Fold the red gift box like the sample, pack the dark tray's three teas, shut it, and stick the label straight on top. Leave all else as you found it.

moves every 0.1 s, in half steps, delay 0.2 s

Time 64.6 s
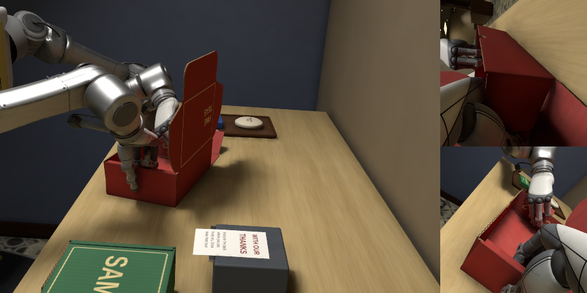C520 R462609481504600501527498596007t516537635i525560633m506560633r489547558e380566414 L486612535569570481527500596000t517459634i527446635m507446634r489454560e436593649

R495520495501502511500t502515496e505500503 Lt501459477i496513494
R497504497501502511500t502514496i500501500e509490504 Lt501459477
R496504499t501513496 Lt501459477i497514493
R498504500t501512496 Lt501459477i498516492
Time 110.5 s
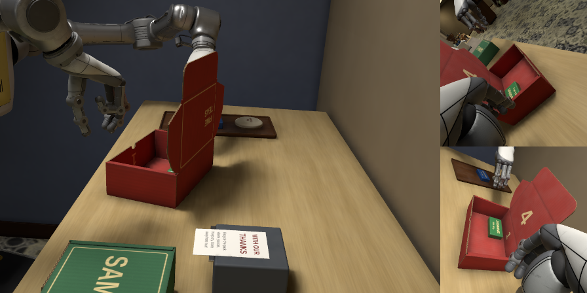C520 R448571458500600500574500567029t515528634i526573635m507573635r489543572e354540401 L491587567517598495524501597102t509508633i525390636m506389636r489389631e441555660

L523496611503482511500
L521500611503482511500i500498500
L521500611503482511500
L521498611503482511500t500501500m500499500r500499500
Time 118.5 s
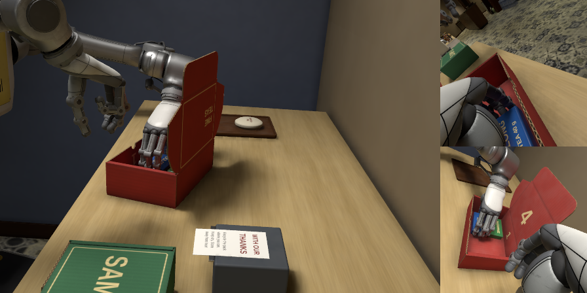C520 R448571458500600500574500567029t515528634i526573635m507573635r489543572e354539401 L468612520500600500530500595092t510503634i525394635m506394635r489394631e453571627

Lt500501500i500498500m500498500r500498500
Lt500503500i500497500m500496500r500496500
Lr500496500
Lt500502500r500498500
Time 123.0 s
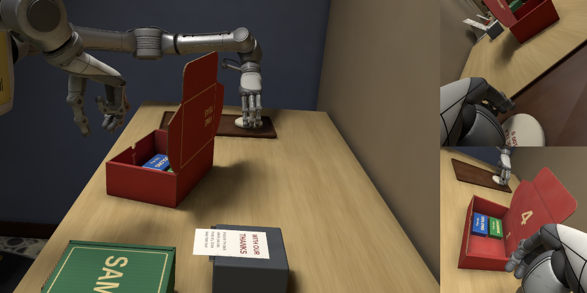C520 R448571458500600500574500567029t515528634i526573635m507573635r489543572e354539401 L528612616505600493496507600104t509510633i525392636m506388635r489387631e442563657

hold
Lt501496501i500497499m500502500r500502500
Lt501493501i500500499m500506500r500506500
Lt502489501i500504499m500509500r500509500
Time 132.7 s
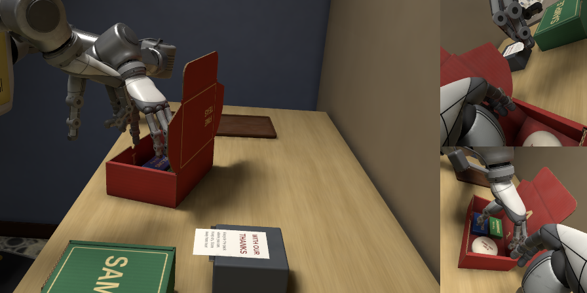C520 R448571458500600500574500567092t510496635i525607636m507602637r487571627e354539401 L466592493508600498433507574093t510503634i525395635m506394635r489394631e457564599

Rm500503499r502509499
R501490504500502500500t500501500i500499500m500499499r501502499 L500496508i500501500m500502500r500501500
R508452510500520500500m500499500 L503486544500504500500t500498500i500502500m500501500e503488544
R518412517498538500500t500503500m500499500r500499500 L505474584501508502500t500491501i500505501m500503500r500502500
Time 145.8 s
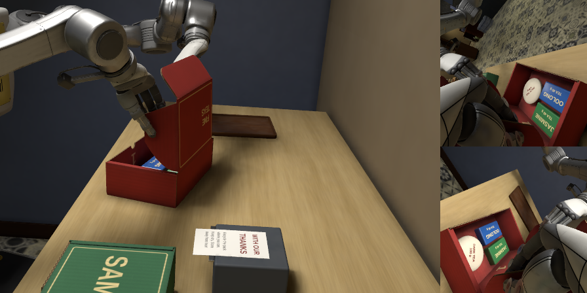C520 R471578475545590498505500600000t518547631i523559634m506561634r489562630e376552410 L489577535538590477554499584000t518452631i522439634m506440634r488439629e450554642

R503500519500538500500t503531483 L490498481498462500500t501470483i499523489
R503500519500538498500t502531482r500499500 L490498481499462498500t501470483
R499504518500534492500t502531482 L487502484498466493500t501470483r500502500
R494508517497528487500t502531482 L483508487495472488500t501470483m500506497
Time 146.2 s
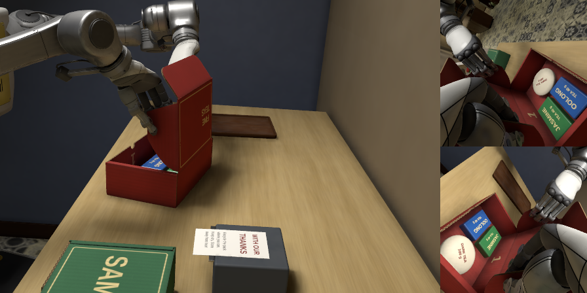C520 R471578479542590486532500595000t518547631i523559634m506561634r489562630e376551410 L488577532543589487529500596000t518452631i523439634m506440634r488441630e450554642

R482518514493518478500t502530483r500497499 L476518498491484477500t501470483
R474528512491506469500t502530483 L470526505489494468500t501470483r500503499
R468534511489500462500t502531482i498477488 L468534511489500464500t501470483
R469538507487496462500t502531482r500498500 L471538509489504464500t501470483
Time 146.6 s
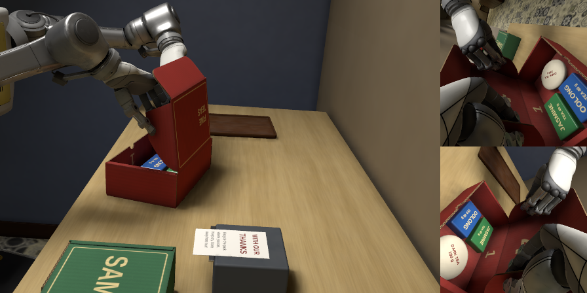C520 R469579482549584476548497588000t518547631i523559634m506560634r489561630e376554410 L484579531555583491512503599000t518453631i524440634m506440634r488441630e450557643

R472540503484494465500t502531482r500499500 L474540512491508463500t501470483e471568532
R475544502484490467500t502531482 L480544513495510464500t501470483e467568531
R477546500481488468500t502531482r500498500 L484546514497512464500t501470483
R480544499482486473500t502531482 L484544514498512467500t500470483
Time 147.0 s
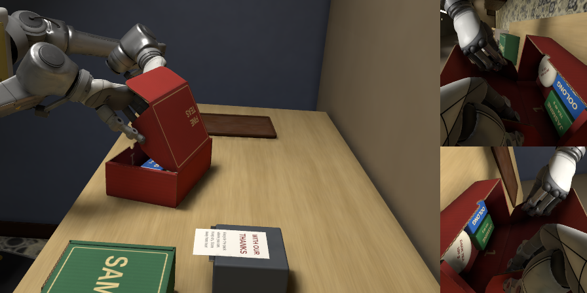C520 R464585483570565472543492590000t518547631i524559634m506560634r489560630e368568407 L479585533574565482517508598000t518453631i524440634m506440634r488442630e445571650

R488530497488492482500t502531482 L491532510502508478500t500470483
R495514497t502531482m500495498r500498499 L499516504502504490500t500470483i497523488m500505498
R500504498496500499500t502531482r500497499 L502506500t500470483
Rt502531482 Lt500470483
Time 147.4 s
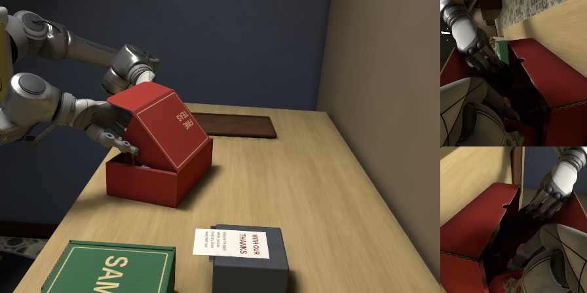C520 R461591483582550472535494593000t518547631i524559634m506560633r489560630e359581407 L476591534583550476525505597000t518453631i524440634m506440633r488442630e438583655

Rt502531482r500498499 Lt500470483i498524488
R500502498500500502500t502531482 L498498500500500500500t500470483
Rt502531482 Lt500470484
Rt502531482r500498500 Lt500470484
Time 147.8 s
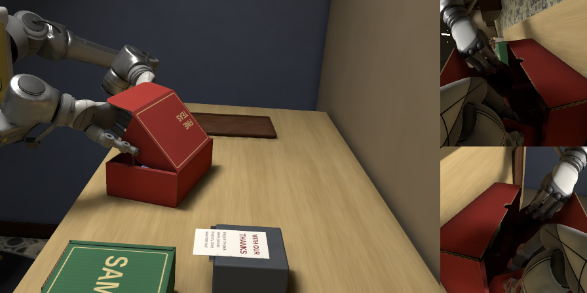C520 R461591483582549472535494593000t518547631i524559634m506560633r489559630e359582407 L476591534583549475526505596000t518453631i523439634m506440634r488442630e437584655

Rt502531482 L500500502t499470483
Rt502531482 L498498500500500500500t499470483
Rt502531482i497476487r500497499 Lt499470483i498525487
Rt502531482 Lt499470483
Rt501531482i497476487m500496498 Lt499470483m500504498
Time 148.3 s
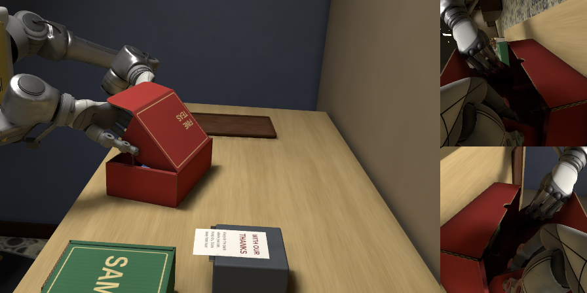C520 R461591483582549472535494594000t518547631i524559634m506560633r489559631e359581407 L476590534583549474526506596000t518452631i522439634m506440634r488442630e437584655

Rt501531482 Lt499472485i497523488
Rt501531482 Lt499486494i499512495m500502499r500501500
Rt501531482 Lt500500499i499500500m499500500r500499500
Rt501531482 Lt500501500i499499500m500499500
Rt501531482 Lr500499500
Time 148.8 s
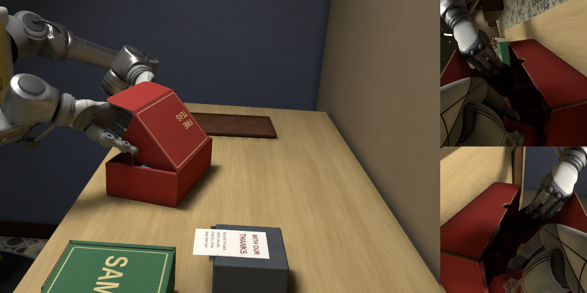C520 R461591483582549472535494594000t518547631i524559634m506560633r489559631e359581407 L476590534583549474526507596000t518453632i524439634m506440634r488442630e437584655

Rt501531483 Lt500499500i500499500m500499500r500499500
Rt501531483 Lm500499500r500499500
Rt501531482m500496499 L494496507510506501500t500502499i500496500m500495500r500496500
Rt501531482 L486490513522516504500t499506500i501497500m500498500r500496501
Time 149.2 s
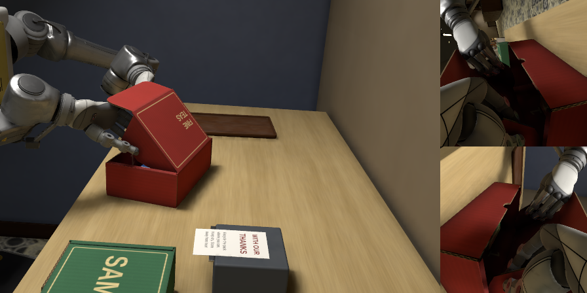C520 R461591483582549472535494594000t518547632i524559634m506560633r489559631e359581406 L476590534583549474526506596001t518456632i523437635m506439634r488441630e437584655

Rt501531482 L475482518528522505500t499508501i501495500m500496501r500494501
Rt501531482 L465476522530524505500t498509501m500497501r500495501
Rt501531482 L461472523530526504500t498510502i500494501m500494501r500493501
Rt501531482 L463470526528526503500t499506501i500495501
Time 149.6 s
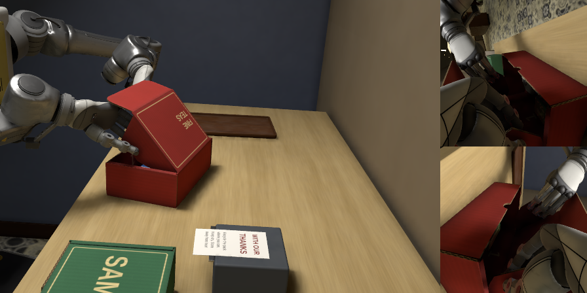C520 R461591483582549472535494594000t518547631i524559634m506560634r489559631e359581407 L472588537580554473537493593014t516464633i524433635m506435634r488435631e439571658

Rt501531482 L476468539529522507500t499503501i500495501m500495501r500494500
Rt501531482 L498466557531516514500
Rt501531482i497475486 L515462564530510520500t500502500i500496500m500496500r501496500
Rt501531482 L523462564525502523500
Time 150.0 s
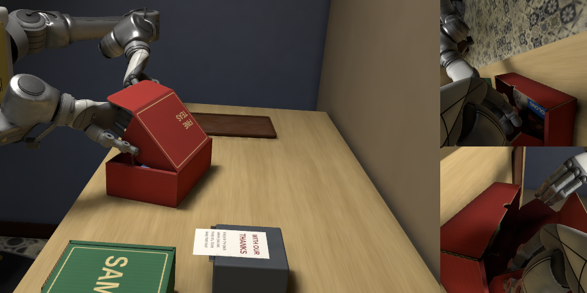C520 R461591483582549472535494594000t518547631i524559634m506560634r489559631e359581407 L466583543573562472552476582027t515471634i524427636m506429635r488428631e438548663

Rt501531482 L521460547518492525500t500502500m500498500r500498500
Rt501531482 L518456527511478530500t500501500
Rt501531482 L515454508506466533500t499503500i500497500m500497500r500497500
Rt501531482i497475486 L514454495500458533500
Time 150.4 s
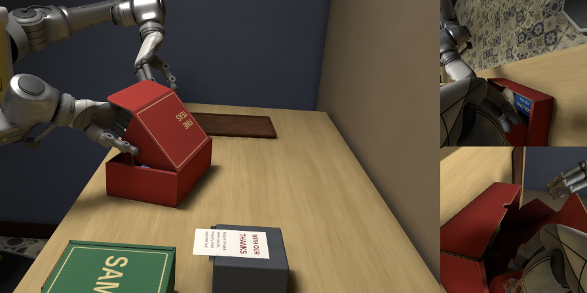C520 R461591483582549472535494594000t518547631i523559634m506560634r489559631e359581407 L470576555562577483556472578032t515473634i524423636m506425635r489425631e433531666

Rt501531482 L513454489498452532500t499503500i500497500m500497500r500497500
Rt500531482 L511456488496452532500t500501500i500499500r500499500
Rt500531482 L511456488496452532500t499503500i500497500m500497500r500497500e511474474
Rt500531482 L513456489494452531500t500502500i500498500r500498500
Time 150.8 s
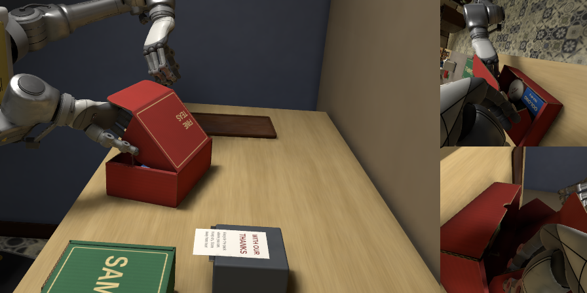C520 R461591483582549472535494594000t518547631i524559634m506560634r489559631e359581407 L472567555544590499535484592039t514476634i524420636m506422635r489421631e436526661

Rt500531482 L512456486494452531500t499503500i500497500m500497500r500497500
Rt500531483m500497499 L510460486495452530500t500501500i500499500m500499500r500499500
Rt500531483 L504466483495452528500t499503500i500497500m500497500r500497500
Rt500531483 L498472475494450523500t500501500i500499500m500498500r500499500
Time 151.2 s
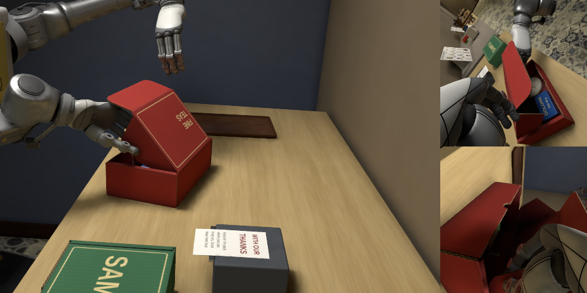C520 R461591483582549472535494594000t518546631i524559634m506560634r489559631e359581407 L474559552521598507504492600044t514479634i525417636m506419635r489418631e438521656

Rt500531483 L492480465492448516500t499504500i500497500m500497500r500497500
Rt500531483 L484488457491448510500t500501500i500499500m500499500r500499500
Rt500531483 L477498447493446504500t499504500i500497500m500498500r500497500e511478466
Rt500531483 L470506439494444500500t500501500i500499500r500499500
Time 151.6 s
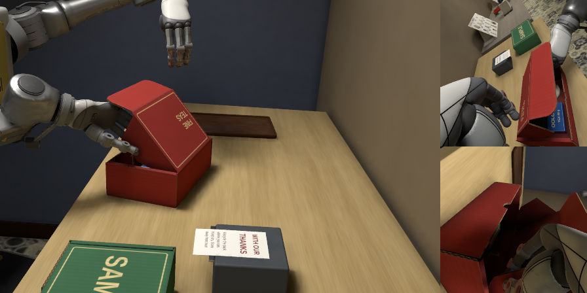C520 R461591483582549472535494594000t518546632i524559634m507560634r489559631e359581407 L473554546503600506469495595050t513481634i525415636m506416636r489416631e439518651

Rt500531483 L466510431494444499500t499503500i500497500m500497500r500497500
Rt500531483 L463514428495442497500t500501500i500499500m500499500r500499500
Rt500531483 L461516428495442495500t499504500i500496500m500497500r500497500
Rt500531483 L461516426493442494500t500501500i500499500m500499500r500499500
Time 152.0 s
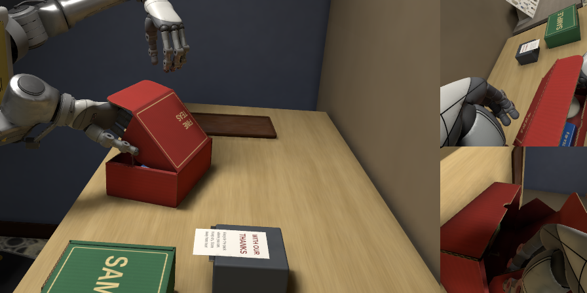C520 R461591483582549472535494594000t518546632i524559634m507560634r489559631e359581407 L467555533500600503435498576055t513484634i525412636m506414636r489414631e442513642

Rt500531483 L464516431493446494500t499503500i500497500m500497500r500496500
Rt500529484 L467520436495448497500t499506500i500494500m500494500r500494500e512480389
Rt499515494i498488495m500499500r500499500 L475526452498460500500t499509500i500491500m500491500r500491500
Rt500499500i500501500m500501500r500501500 L485532471501476504500t499509500i500492500m500492500r500492500
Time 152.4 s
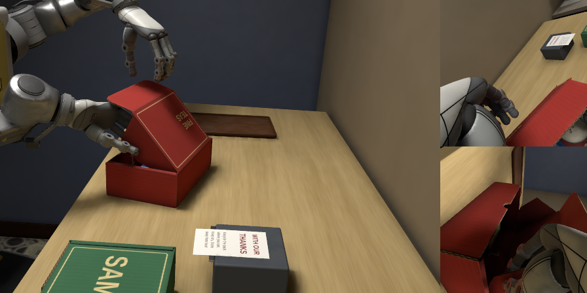C520 R461591483582549472535494594000t518546632i524559634m507560634r489559631e359581407 L460559518503600500410503544060t512487634i525409636m506411636r489410631e447509622

L495540488502490509500i500496500
L500544498503496511500i500500499
Rt500501500i500501500m500501500r500501500 L501534502502500509500
Rt500500499i500502500m500502500r500502500 L498516501501500504500i500501500
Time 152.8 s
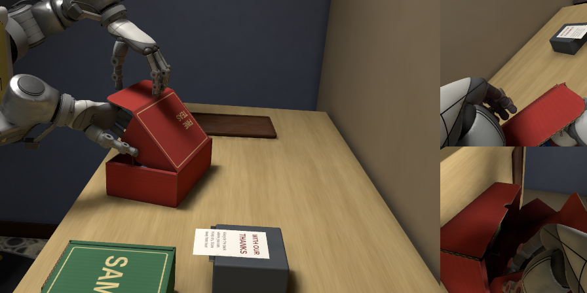C520 R461592483582550472535494594001t518544632i524561634m507561634r489561631e359581407 L457566512499600501404499529079t511496634i525401636m506402636r489401631e449509608

Rt500499499i500503500m500503500r500503500
Rt500500499i500501500m500501500r500501500 L497500503
R493494502495492505500t499497499i500503500m500503500r500504500
R483486502487482511500t499495501i500502501m500502501r500504500
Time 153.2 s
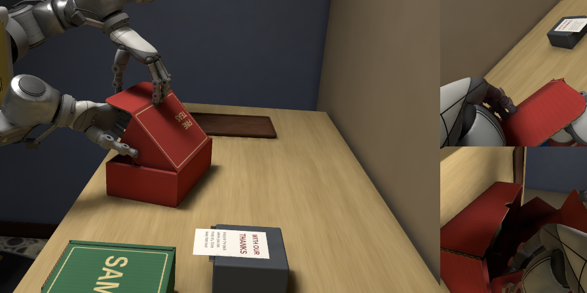C520 R461592483582550472535495593006t517541632i524563634m507563634r489563631e359581407 L457570512497600502404496528080t511497634i525401635m506401635r489401631e450511607

R473478501481474516500t498490502i501506501m500506501r500507500
R467474502481472518500t499493502i501503501m500503501r500503500
R460472502480472520500t499494501i500506500m500505500r500505500
R453468505479472519500t500498500i500503500m500503500r500502500
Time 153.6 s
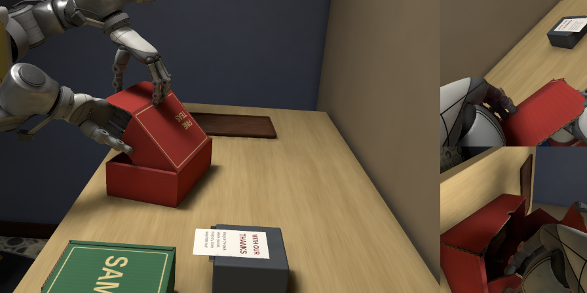C520 R457589483581554478522506597018t516533633i525567635m507568635r489569631e358569403 L457570512496600502404496528080t511497634i525401635m506401635r489401631e450511607

R457466489478476523500t500497500i500504500m500504500r500504500
R466464462480480528500 Lm501501500
R478464443486486531500t499496500i500504500m500504500r500504500 Li501502500
R486468433490492532500t499494500i500506500m500506500r500506500
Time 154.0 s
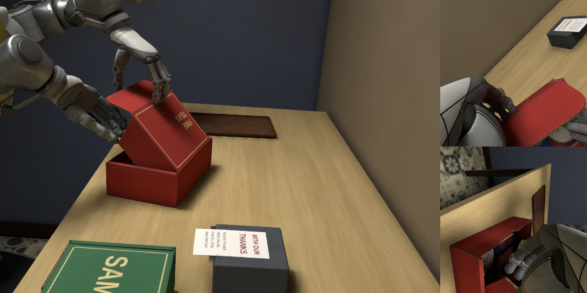C520 R449584481577562483502523597027t515529634i525572635m507572635r489573631e355545401 L457570512496600502404496528080t511497634i525401635m506401635r489401631e450512607

R503476441498496532500
R523486452509500531500
R541498469518506527500 Li499501500
R553506478525510525500
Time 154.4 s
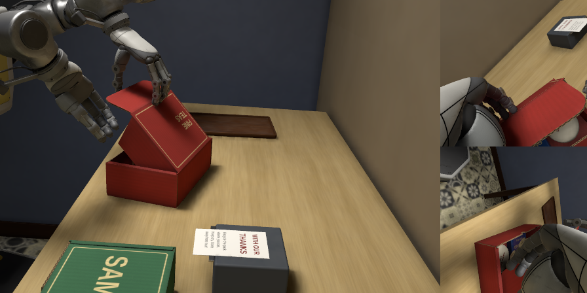C520 R447579469563577485491526596038t514524634i525578635m507578635r489579631e349529402 L457570512497600502404496528080t511497634i526401635m507401635r489401631e450512607

R558510484527512523500 Lm499501499
R559510486529514524500
R559512486529514522500
R560512484529514522500 Li500502500
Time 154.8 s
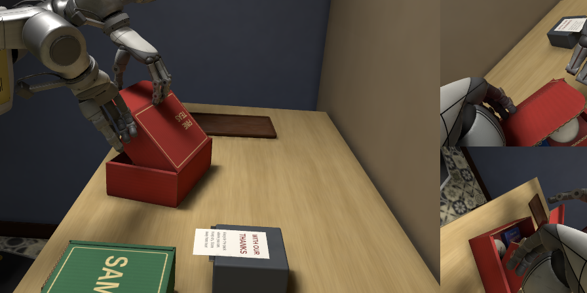C520 R458581464547588496494507600039t514523634i525578635m507579635r489579631e358532404 L457570512496600502404496528079t511497634i525401635m506401635r489401631e450512607

R560512482528514521500e562532524 Lm500500501
R560512484528514521500e561530528
R559514486530514520500e564536531
R560514484530514520500 Li500501501
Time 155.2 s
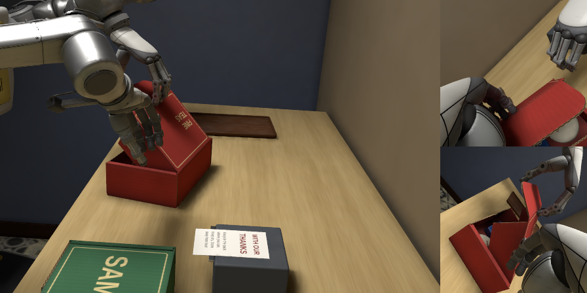C520 R470584461532594512505486599039t514523634i525578635m507579635r489579631e370539407 L457570512496600502404496528079t511497634i525402635m506401635r489401631e450512607

R559516486528512521500t500502500i500499500r500499500
R557518494524512519500t500507500i500497500m500498500
R551526511521510516500t500502500i500499500m500499500
R544532528517510513500t500498500
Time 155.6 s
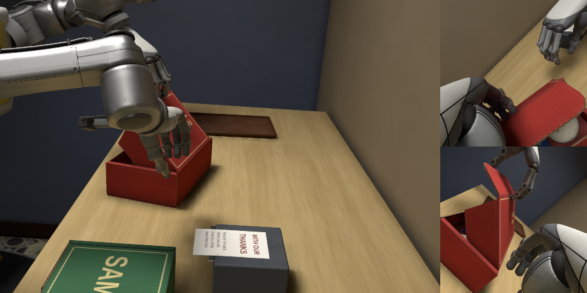C520 R482588459519593530517467593038t514524634i525578635m507579635r489579631e383546415 L457570512497600502404496528080t511497634i525401636m506401635r489401631e450512607

R537540549512506509500i500501500e550530546 Lm501501500
R535544567507504504500e544528544
R529550582e539530541
R525554589500502500500e535532540 Li500502499
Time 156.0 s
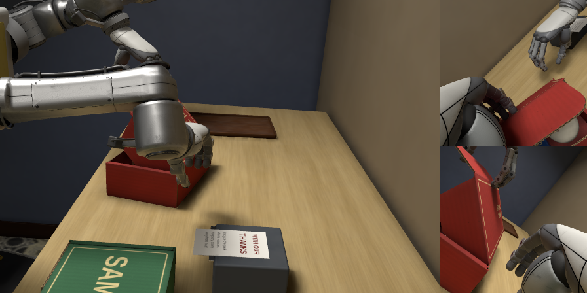C520 R491595466512591541525458587037t514524634i525577635m507578635r489578631e394553424 L457570512497600502404496528080t511497634i525401636m507401635r489401631e450512607

R514548582e527530532
R505532569e515522520 Lm499500500
R494520554e508514510
R485510544
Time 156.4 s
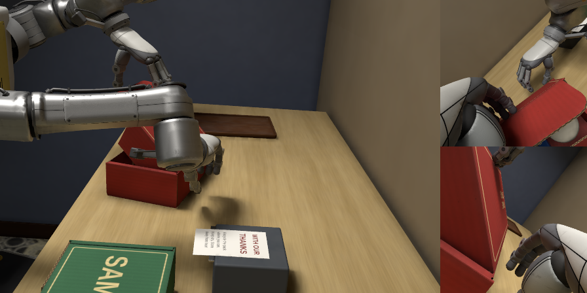C520 R496606483512590541526457587037t514524634i525577635m507578635r489578631e401559431 L457570512496600502404496528079t511497634i525402635m507402635r489401631e450511607

R484504529
Li500501501
hold
Li500501501
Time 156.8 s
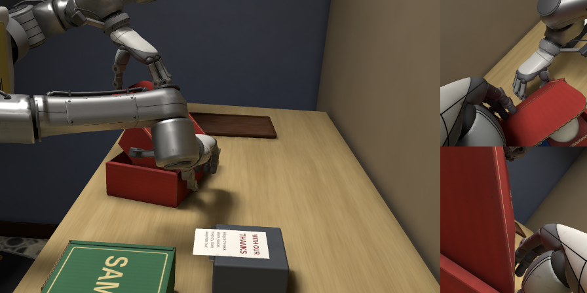C520 R494608490512591541526457587037t514524634i525577635m507578635r489578631e400560430 L457570512496600502404496528079t511497634i525402635m506401635r489401631e450511607

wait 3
R499496504 Li501500500
hold
hold
Li500500499
